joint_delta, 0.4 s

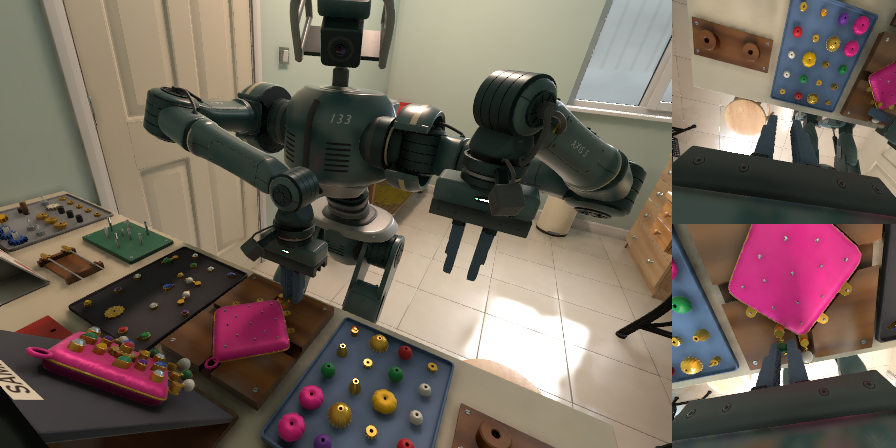R joints 99 -7 -103 88 -80 76 -90, 359 121 51, 0 0 -100, 5 -100 0, 11. L joints 96 83 -69 117 104 -113 41, 333 385 210, -1 -1 -100, 7 -100 1, 20. Torso joints 328. Base. Camera 740 411 451, -78 -43 -46, -51 86 7

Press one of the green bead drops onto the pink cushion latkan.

R498499498499498498501489 B500500500
